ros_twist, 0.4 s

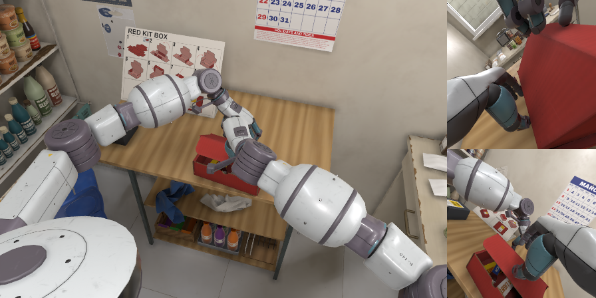R 762 -86 1006, 42 18 -89, 82 35 46, 55, tips 21 20 153, 30 96 155, 6 95 155. L 913 -82 881, 7 -6 -100, 6 100 -5, 55, tips 21 -20 153, 30 -95 154, 5 -96 154. Base. Camera 75 -253 1720, 67 18 -72, 28 -96 2

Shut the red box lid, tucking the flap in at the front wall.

right_twist: {linear: {x: -0.012, y: -0.006, z: -0.026}, angular: {x: 0.29, y: -0.65, z: 0.02}}
right_gripper: {position: 0.055}
right_thumb: {thumb_x: 0.000, thumb_y: 0.000, thumb_z: 0.000}
right_index: {index_x: 0.000, index_y: 0.000, index_z: 0.000}
right_middle: {middle_x: 0.000, middle_y: 0.000, middle_z: 0.000}
left_twist: {linear: {x: 0.000, y: 0.000, z: 0.000}, angular: {x: 0.00, y: 0.00, z: 0.00}}
left_gripper: {position: 0.054}
left_thumb: {thumb_x: 0.000, thumb_y: 0.000, thumb_z: 0.000}
left_index: {index_x: 0.000, index_y: 0.000, index_z: 0.000}
left_middle: {middle_x: 0.000, middle_y: 0.000, middle_z: 0.000}
cmd_vel: {linear: {x: 0.000, y: 0.000}, angular: {z: 0.000}}
